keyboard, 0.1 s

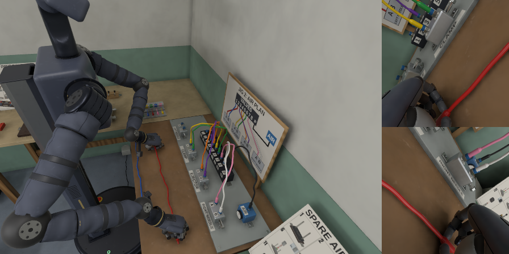R -18 845 342, 14 94 -32, 97 -5 26, 1, tips 18 35 106, 18 57 108, 7 44 67, -10 40 60, -21 40 54. L -171 845 829, -6 94 35, -95 5 -30, 1, tips 18 -35 106, 19 -57 108, 6 -44 67, -10 -41 59, -21 -40 54. Base. Camera 843, 3 63 78, 100 -4 0

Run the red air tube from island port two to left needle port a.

R> d1 r9 x1 L> d1 r10 x1 middle 0 -1 -1 ring 0 0 -2
